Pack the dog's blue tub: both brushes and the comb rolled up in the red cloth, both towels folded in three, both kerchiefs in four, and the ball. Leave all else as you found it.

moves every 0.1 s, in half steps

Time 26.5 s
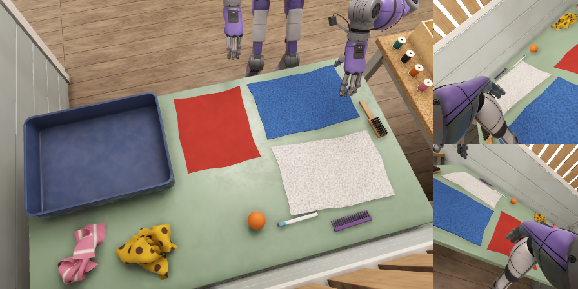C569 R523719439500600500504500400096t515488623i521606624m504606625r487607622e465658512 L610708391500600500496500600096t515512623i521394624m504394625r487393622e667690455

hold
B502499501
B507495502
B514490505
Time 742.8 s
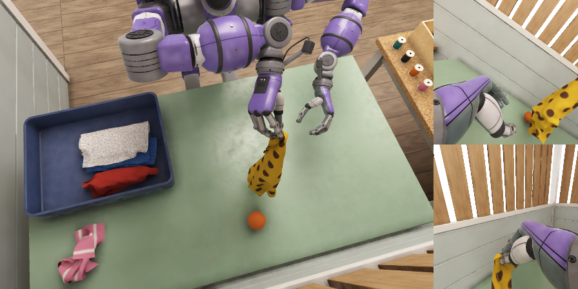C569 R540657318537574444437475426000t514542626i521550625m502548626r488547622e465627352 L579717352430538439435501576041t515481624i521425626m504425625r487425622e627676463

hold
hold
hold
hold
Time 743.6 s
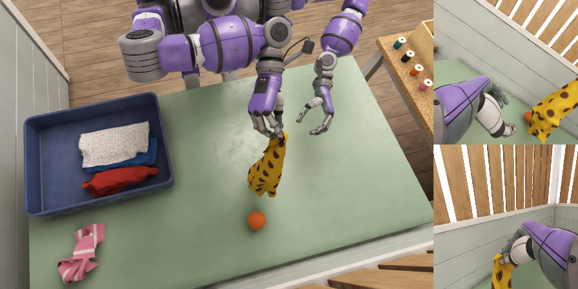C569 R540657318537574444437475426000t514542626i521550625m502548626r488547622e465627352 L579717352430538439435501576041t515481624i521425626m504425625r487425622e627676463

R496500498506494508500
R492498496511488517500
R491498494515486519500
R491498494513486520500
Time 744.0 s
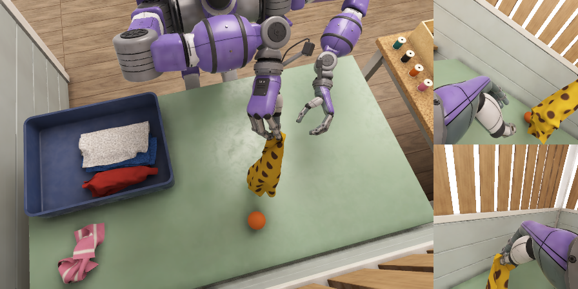C569 R538657318532582453447475419000t514543625i521550625m502548626r488547622e462627352 L579717352430538439435501576041t515481624i521425626m504425625r487425622e627676463

R491498494513486520500
R491498494513486520500
R491498494512486521500
R491498494512486521500
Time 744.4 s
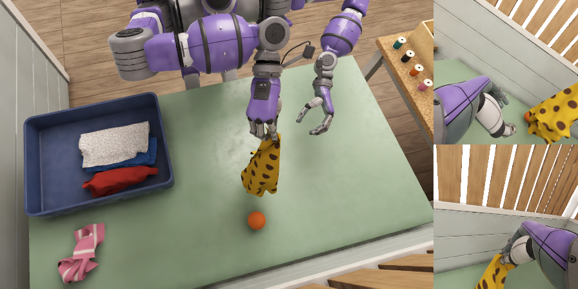C569 R536657317524590463458475413000t513543625i521550626m502548626r488547622e460626352 L579717352430538439435501576041t515481624i521425626m504425625r487425622e627676463

R491500494512488521500
R489500495513488523500
R489500495511488524500
R491500494510488522500
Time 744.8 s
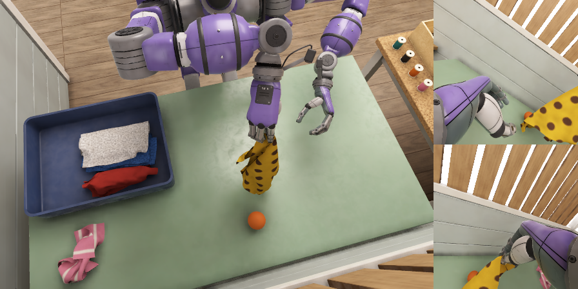C569 R533657316509596474472478407000t513544625i521550626m502548626r488547622e460625352 L579717352430538439435501576041t515481624i521425626m504425625r487425622e627676463

R491500494510488522500
R491500494510488522500e507490507
R492500496511488524500
R491500497508488523500 L501500502498500501500
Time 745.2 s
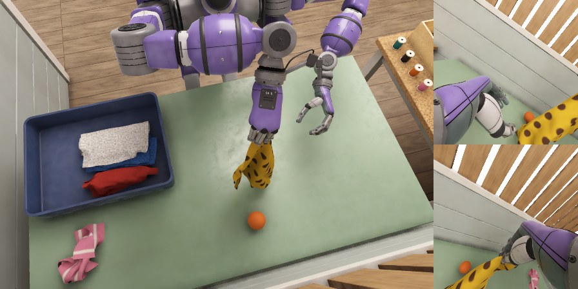C569 R531657315494598482484482403000t513544625i521550626m502548626r488547622e462624354 L579717352430538439435501576041t515481624i521425626m504425625r487425622e627676463

R489502495507486524500
R491502494507486524500 L500500500
R492502496507488524500
R492502496506488523500
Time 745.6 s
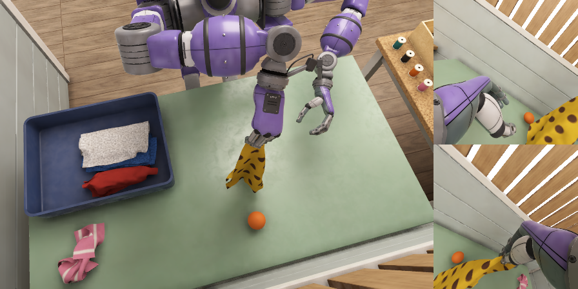C569 R528657315478597486497485401000t513544625i521550626m502548626r488547622e464624354 L579717352430537439435501576041t515481624i521425626m504425625r487425622e627677463

R492502496504486524500
R491502497504486524500
R491502497504486524500
R492504496504486524500
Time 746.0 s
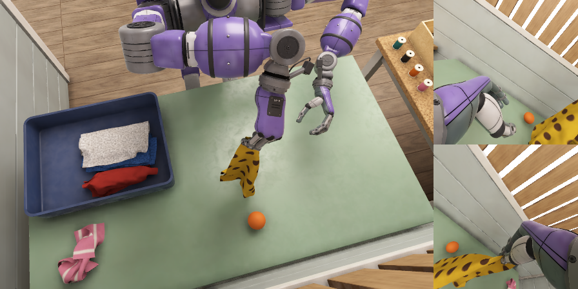C569 R526658314465593486508489401000t513545625i521550626m502549626r488547622e466623354 L579717352430537439435501576041t515481624i521425626m504425625r487425622e627677463

R492504496502486525500
R492504498502486525500
R492502498501486523500
R492502498500488522500e506492506
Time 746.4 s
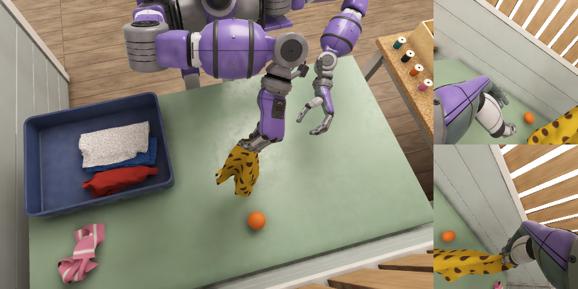C569 R523658313449584483522493403000t513545625i521550626m502549626r488547622e467623355 L579717352430537439435501576041t515481624i521425626m504425625r487425622e627677463

R494502499500492514500
hold
hold
hold
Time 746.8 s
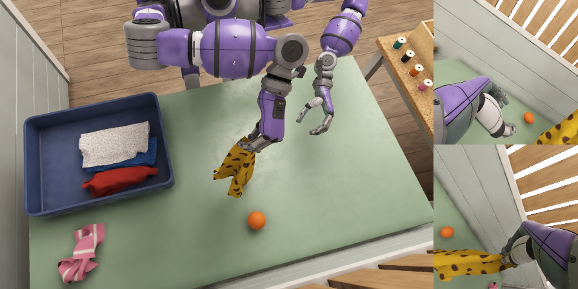C569 R522658313445582482524495403000t513545625i521550626m502549626r488547622e468622355 L579717352430537439435501576041t515481624i521425626m504425625r487425622e627677463

hold
hold
hold
hold
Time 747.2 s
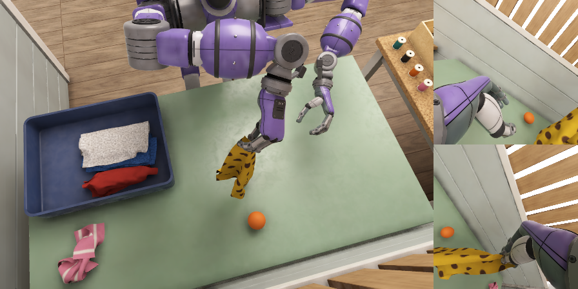C569 R522658313446582482524495403000t513545625i521550626m502549626r488547622e468622355 L579717352430537439435501576041t515481624i521425626m504425625r487425622e627677463

hold
hold
hold
hold
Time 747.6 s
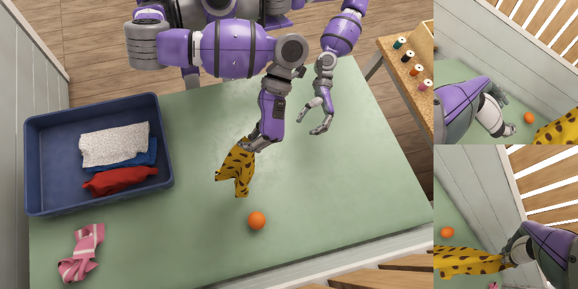C569 R522658313446582482524495403000t513545625i521550626m502549626r488547622e468622355 L579717352430537439435501576041t515481624i521425626m504425625r487425622e627677463

hold
hold
hold
hold
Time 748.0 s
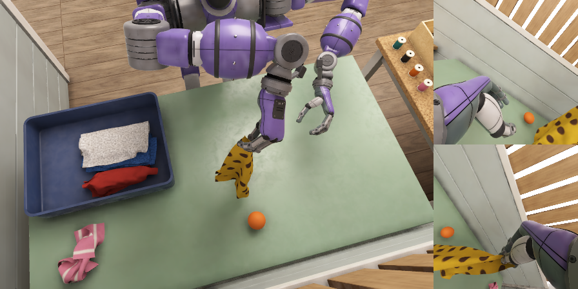C569 R522658313446582482524495403000t513545625i521550626m502549626r488547622e468622355 L579717352430537439435501576041t515481624i521425626m504425625r487425622e627677463

hold
hold
hold
hold
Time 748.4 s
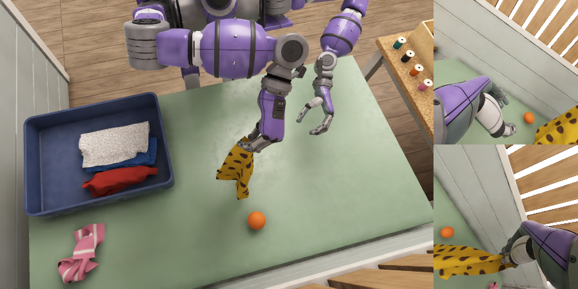C569 R522658313446582482524495403000t513545625i521550626m502549626r488547622e468622355 L579717352430537439435501576041t515481624i521425626m504425625r487425622e627677463

hold
hold
hold
hold
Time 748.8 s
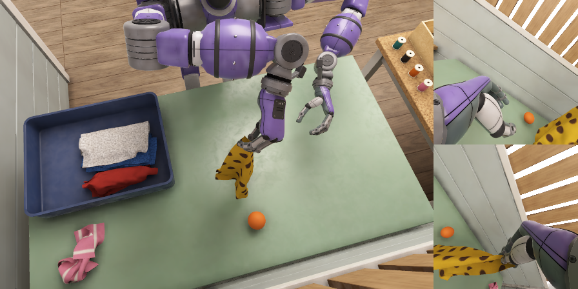C569 R522658313446582482524495403000t513545625i521550626m502549626r488547622e468622355 L579717352430537439435501576041t515481624i521425626m504425625r487425622e627677463

hold
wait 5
R510500508500488500500 L519496499506506491500t500498500i500503500m500501500r500502500
R520500515500478500500 L535490498510512483500i500502500m501500500r500504500
R521500520500478500500 L536488500509514482500t501491499i500506499m500502500
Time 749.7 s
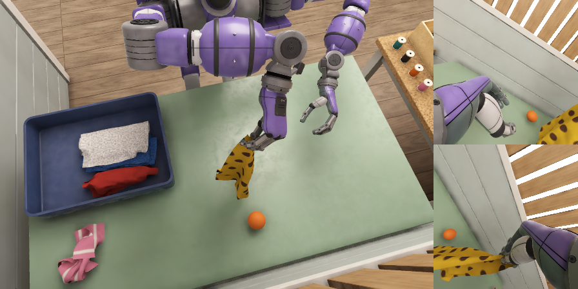C569 R525658314447582477532494406000t512545625i521550626m502549626r488547622e467622355 L583717352430544444438502579038t515480624i521427626m504426625r487427622e626674464

R520500518501478502500 L532490500509512482500t500498500i500502500
R517500515501480502500 L529490497509512484500t500495499i500504499
R516500513502484499500 L525490498507510486500t501486496i500509498m500505499
R515500514502486499500 L523492499505508487500t500501500i500499500m500502500e500466493
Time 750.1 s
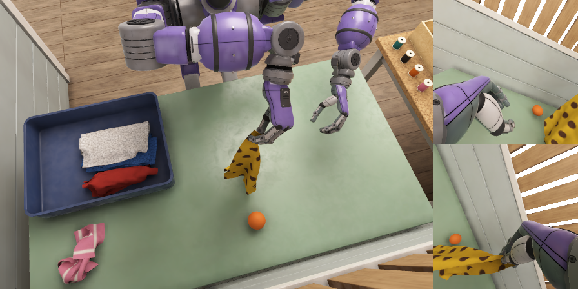C569 R529658318451582470546495411000t512545625i521550625m502549626r488547622e466622355 L589715352431555453446504584025t515471623i521434624m504428625r487429622e627666463

R513500513500486500500 L522492500505508489500e499472491
R515500512500484500500e495496503 L522492500505508489500e499460488
R515500512500484500500 L522492500505508487500
R515498514500484500500 L522494497505508487500e499458484
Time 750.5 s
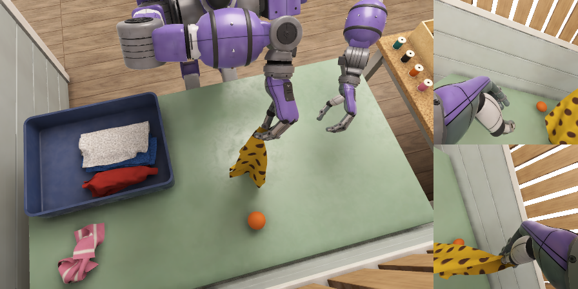C569 R532658320454582465556495417000t512545625i521550625m502549626r488547622e465622356 L594714352434563459451505587032t515476624i521430625m504430625r487429622e627657461

R515500514500484500500 L522496497507508488500e499478488
R521500520500480500500 L528492498509512484500e500494500
R526500524500476500500 L532490500508514480500e501510504
R530500526502474499500 L534490501509514477500e501510502
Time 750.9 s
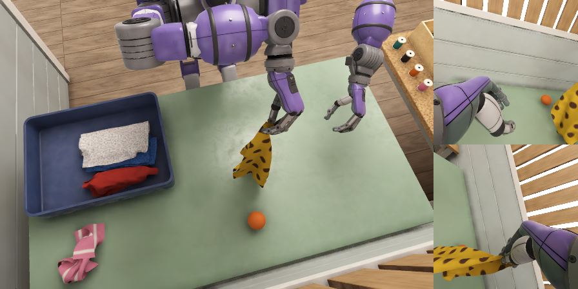C569 R537658324460582458567495426000t512545625i521549625m502549626r488547622e464622355 L600713352439573468459505591032t515476624i521430625m504429625r487429622e627656460

R532500529502472499500e499512491 L537492501510514476500
R535502530500470500500e506524484 L536494503512514478500
R535500530500472500500e508520487 L533496502510512479500
R535500530500472500500 L533496502509512477500
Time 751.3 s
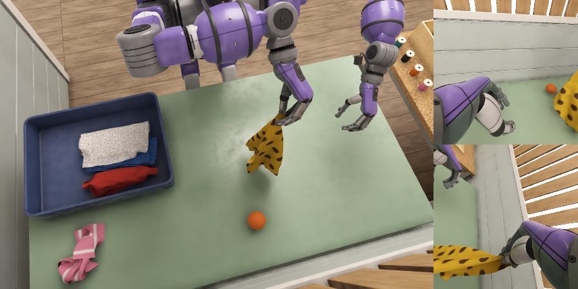C569 R545658330470582451581495442000t512545625i521549625m502550626r488547622e465625353 L608712353450584480469504595032t515476624i521430625m504429625r487429622e627657459

R535500530500472500500 L534496504507512478500
R534500533502472499500 L532498505507512478500
R534502533502472499500 L529498504507514478500
R536502531500470500500 L528498503505514479500
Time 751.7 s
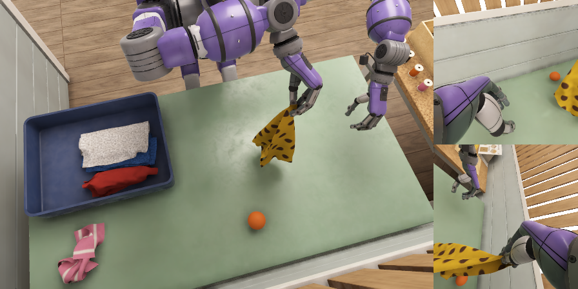C569 R553658337481582446592495461000t512545625i521549625m502550627r488547622e467627352 L616711354463592489479503598032t515476624i521430625m504429625r487429622e628659457

R536502531500472500500 L528498503505514479500
R534502533500474500500 L526500502505514482500
R534500533500474500500 L524500503505514482500
R536502531502472499500e512504499 L522500504504514481500
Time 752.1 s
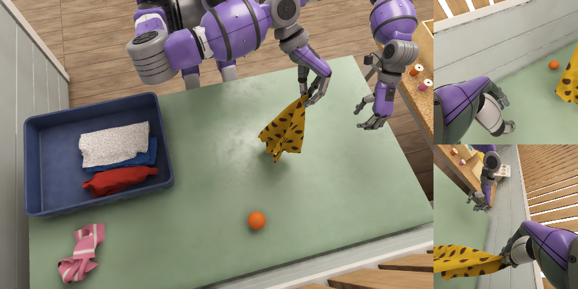C569 R561659344492582443598495481000t511545625i521548625m502550627r488547622e470629352 L622712355476597496490502599032t515476624i521430625m504429625r487429622e629662455

R536502531502474499500 L524498503502514482500
R533502531500474500500 L522500504503514483500
R534502533500474500500 L521502505503514483500
R536502531500476500500 L519502504502514482500
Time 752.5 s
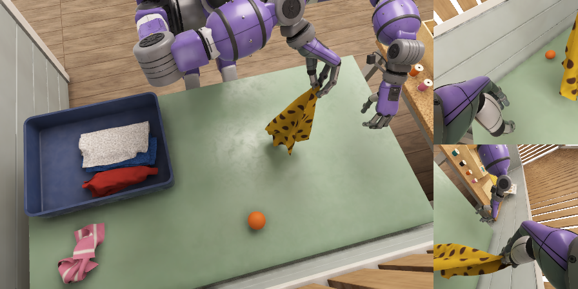C569 R569659351504582443600495500000t511545625i521548625m502550627r488547622e474630351 L628712356489599500501500600032t515476624i521430625m504429625r487429622e629664454

R536502531500476500500e517502503 L518502502502514482500
R534502533501474497500e515500504 L517502503502514484500
R532500529501476497500 L515502504502514484500
R520502518500484500500 L509500503
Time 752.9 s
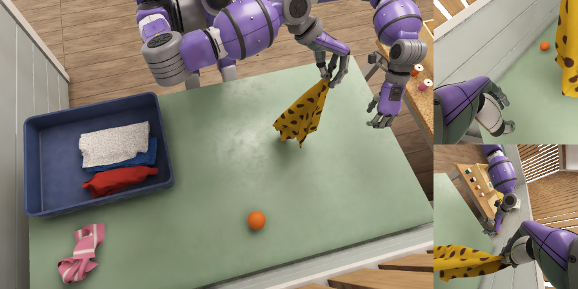C569 R577660357515582445598495518000t511545624i521548625m502550627r488547622e478631352 L632712357502600502512498599032t515476624i521430625m504429625r487429622e629665453

R509502506 L506500501501502497500
hold
hold
L497500499
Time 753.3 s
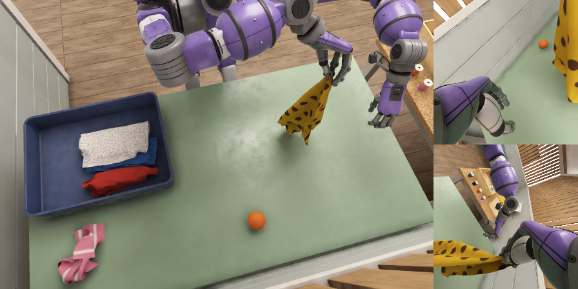C569 R578660358516582445598495521000t511545624i521548625m502550627r488547622e479631352 L633712357503600502513498599032t515476624i521430625m504429625r487429622e629665453

hold
hold
hold
hold
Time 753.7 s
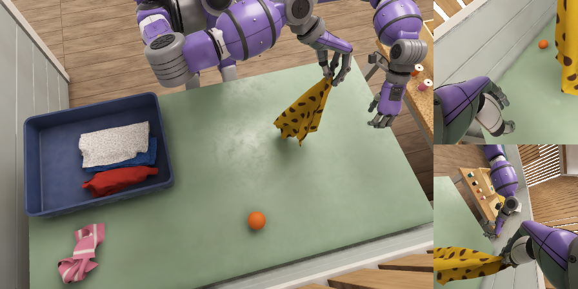C569 R578660358516582445598495521000t511545624i521548625m502550627r488547622e479631352 L632712357503600502513498599032t515476624i521430625m504429625r487429622e629665453

hold
hold
hold
hold
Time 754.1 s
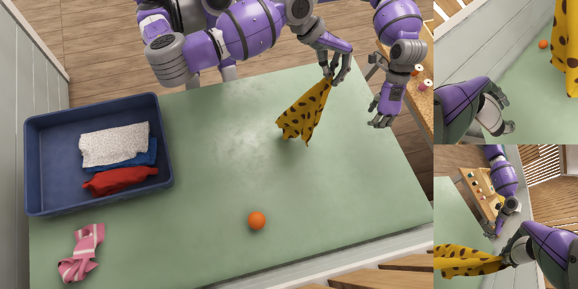C569 R578660358516582445598495521000t511545624i521548625m502550627r488547622e479631352 L632712357503600502513498599032t515476624i521430625m504429625r487429622e629665453

hold
hold
hold
hold
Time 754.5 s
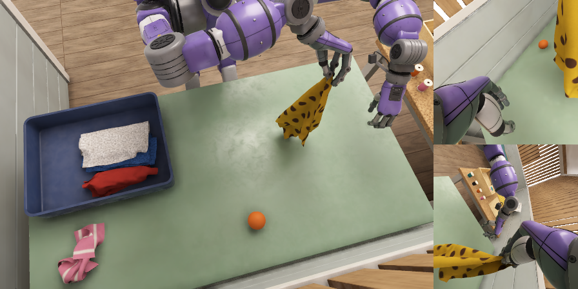C569 R578660358516582445598495521000t511545624i521548625m502550627r488547622e479631352 L632712357503600502513498599032t515476624i521430625m504429625r487429622e629665453

hold
hold
hold
hold
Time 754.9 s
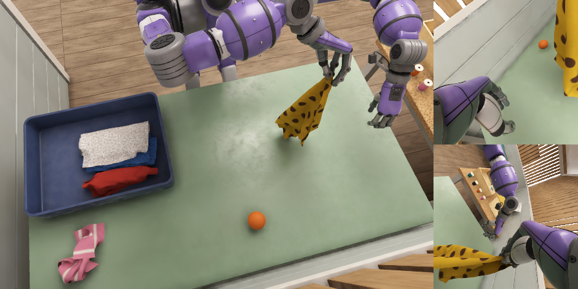C569 R578660358516582445598495521000t511545624i521548625m502550627r488547622e479631352 L632712357503600502513498599032t515476624i521430625m504429625r487429622e629665453

hold
hold
hold
hold
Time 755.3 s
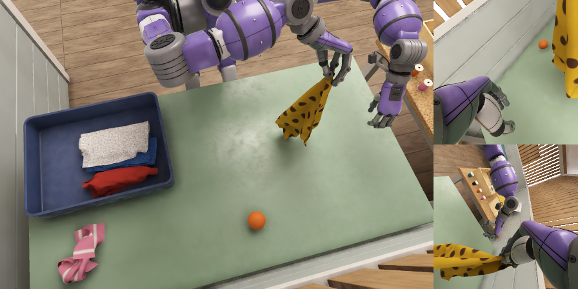C569 R578660358516582445598495521000t511545624i521548625m502550627r488547622e479631352 L632712357503600502513498599032t515476624i521430625m504429625r487429622e629665453

hold
hold
hold
hold
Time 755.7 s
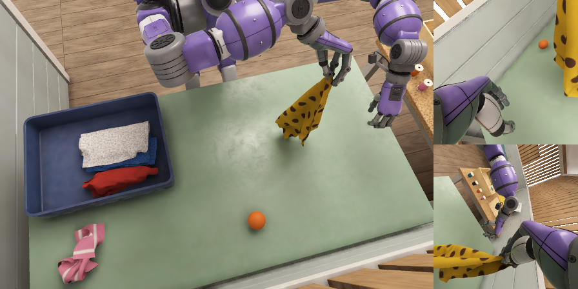C569 R578660358516582445598495521000t511545624i521548625m502550627r488547622e479631352 L632712357503600502513498599032t515476624i521430625m504429625r487429622e629665453

hold
hold
hold
hold
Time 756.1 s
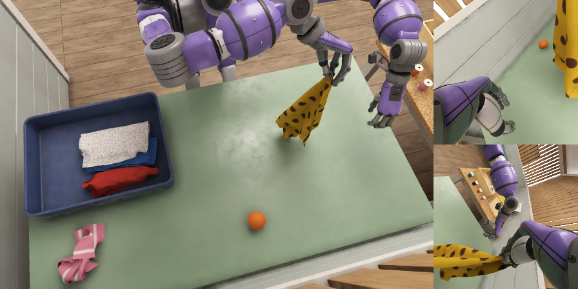C569 R578660358516582445598495521000t511545624i521548625m502550627r488547622e479631352 L632712357503600502513498599032t515476624i521430625m504429625r487429622e629665453

hold
hold
hold
hold
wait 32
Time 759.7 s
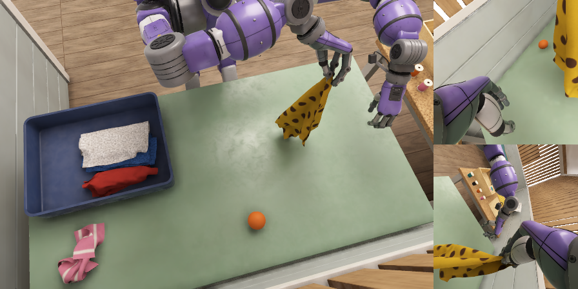C569 R578660358516582445598495521000t511545624i521548625m502550627r488547622e479631352 L632712357503600502513498599032t515476624i521430625m504429625r487429622e629665453

R497518499500488500500
R494538499501476502500
R495548496504472502500
R496548498504474502500
